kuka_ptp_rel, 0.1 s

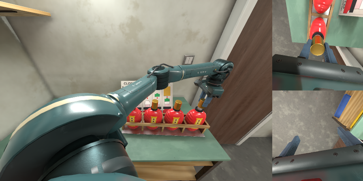R joints -22 125 33 115 -58 82 -140, 377 -299 343, 0 0 -100, 0 100 0, 110. L joints 93 19 -86 46 -92 95 166, 625 194 252, 0 0 -100, 65 76 0, 35. Torso joints 442. Base. Head 56 32. Camera 79 74 591, 47 70 -54, 83 -56 0

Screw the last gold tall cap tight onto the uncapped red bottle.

L: PTP_REL {A1 -0.21, A2 0.02, A3 -0.03, A4 0.07, A5 -0.05, A6 -0.21, A7 0.04}
L: GRIP(30.1)
